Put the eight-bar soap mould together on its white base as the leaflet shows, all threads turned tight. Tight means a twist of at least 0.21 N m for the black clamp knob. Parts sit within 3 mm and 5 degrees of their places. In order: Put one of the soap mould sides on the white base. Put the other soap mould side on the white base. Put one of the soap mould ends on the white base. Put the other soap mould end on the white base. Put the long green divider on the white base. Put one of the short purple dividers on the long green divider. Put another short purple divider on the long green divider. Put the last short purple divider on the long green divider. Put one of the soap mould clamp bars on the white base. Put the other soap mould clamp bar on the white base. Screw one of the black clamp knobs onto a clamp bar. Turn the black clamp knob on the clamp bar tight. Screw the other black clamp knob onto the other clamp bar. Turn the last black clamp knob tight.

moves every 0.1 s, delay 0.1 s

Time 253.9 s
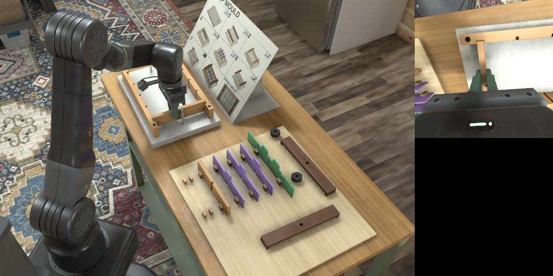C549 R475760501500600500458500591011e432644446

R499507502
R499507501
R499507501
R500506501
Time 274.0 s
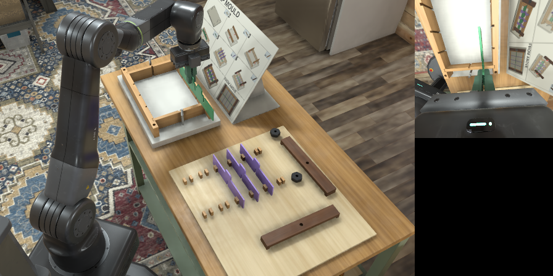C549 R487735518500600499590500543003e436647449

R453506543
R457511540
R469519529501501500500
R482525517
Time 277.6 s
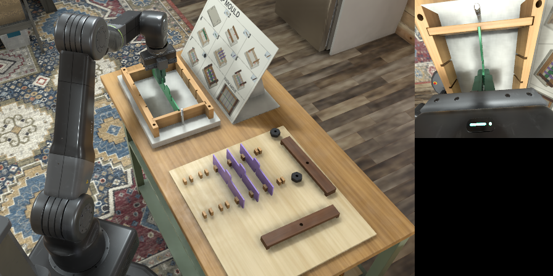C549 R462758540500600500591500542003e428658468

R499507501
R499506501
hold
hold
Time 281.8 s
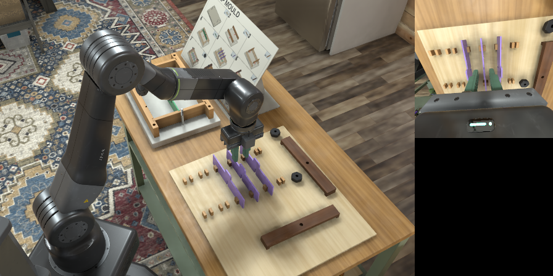C549 R526753451500600500589500545024e454642425

R499523501
R500527501
R500522501
R499514501
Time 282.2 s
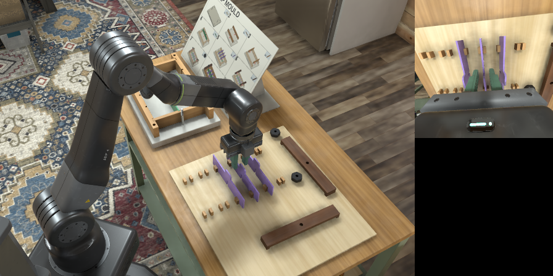C549 R526763450500600500589500545024e458645428

R499506501
hold
hold
R499501502500500500476
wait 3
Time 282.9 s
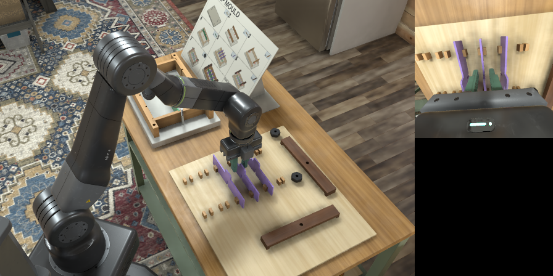C549 R526764451500600500589500545024e459646428

hold
hold
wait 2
R500490501
R499475501
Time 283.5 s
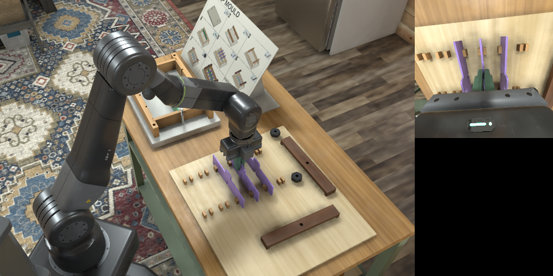C549 R526764451500600500589500545003e459646428

R498459503500499500500
R494449507500497500500
R484450519499490500500
R472459532499481500500
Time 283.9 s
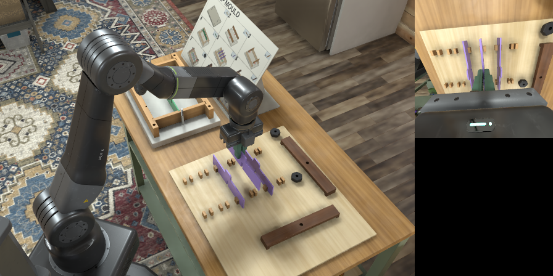C549 R524744452500600501588499548003e448639423

R463476543500470500500
R458491549500463501500
R456499551500460501500
R455502552500458501500
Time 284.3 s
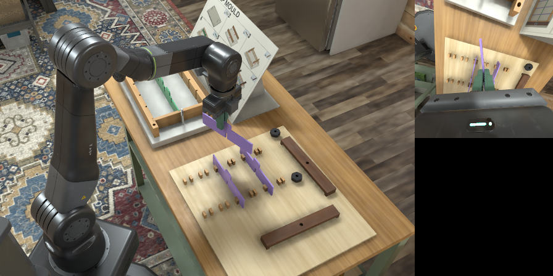C549 R508735471500600500556500583003e438637426

R455502551500458500500
R456503551500459500500
R456503551500460501500
R456503552500462501500
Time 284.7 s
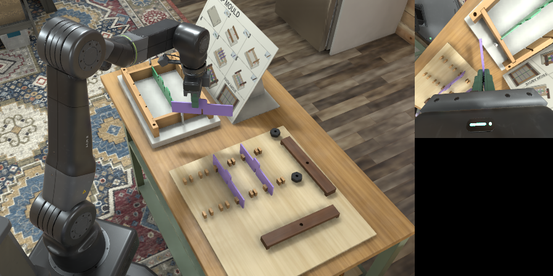C549 R489735493501600499497501600003e432638434

R457506551500470501500
R460511547500480501500
R470520534501489500500
R482526521501496500500
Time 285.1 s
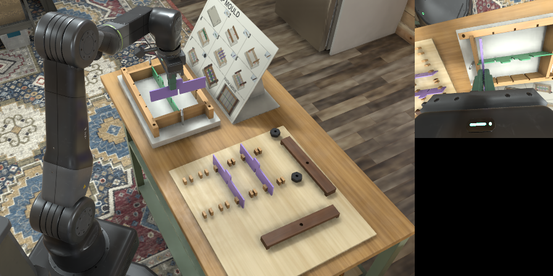C549 R471737513500600499459501591003e428642444

R493523510
R498516504
R499508501
hold
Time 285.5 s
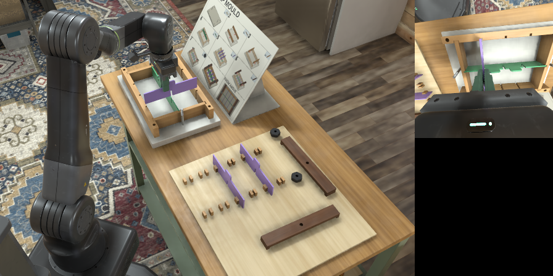C549 R468745516500600500457500590003e428644448

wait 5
R500502502
R500504502
R500505502
R500506501
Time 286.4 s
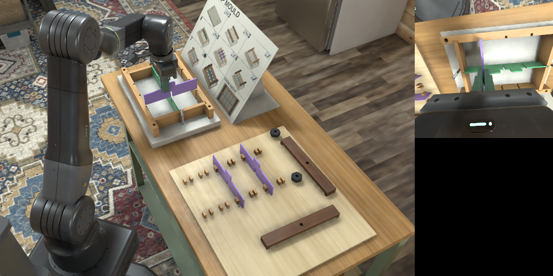C549 R468746517500600500457500590003e428644448

R499507501
R499507501
R499507501
R500507501
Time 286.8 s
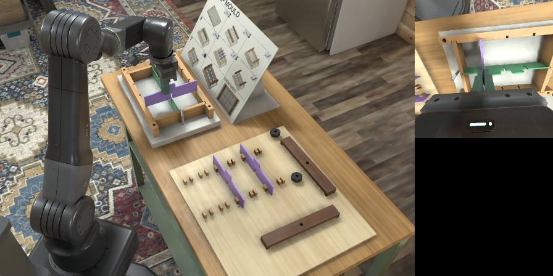C549 R468748516500600500457500590003e428645449

R500507501
R499507501
R499507501
R499507502
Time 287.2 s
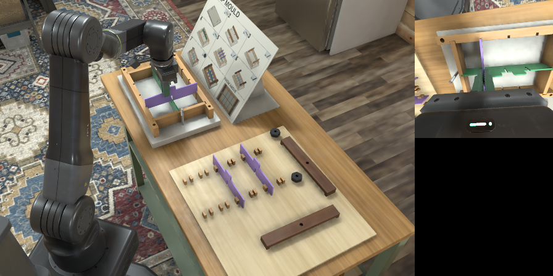C549 R468751516500600500457500590003e429646450

R500507502
R500507501
R500507501
R499507501
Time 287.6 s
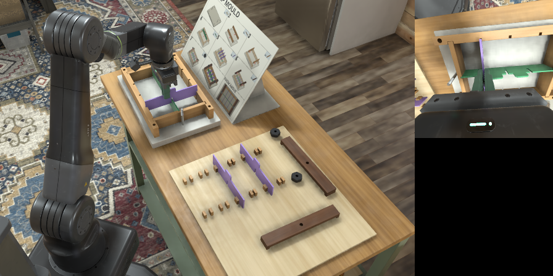C549 R468753516500600500457500590003e429646451

R499507501
R499506502
R500506502
R500507501
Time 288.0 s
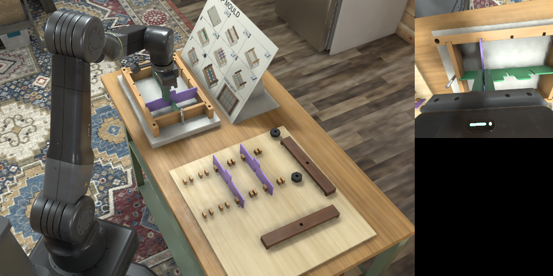C549 R468756517500600500457500591003e429647453

R499507501
R499507501
R499507501
R500507501
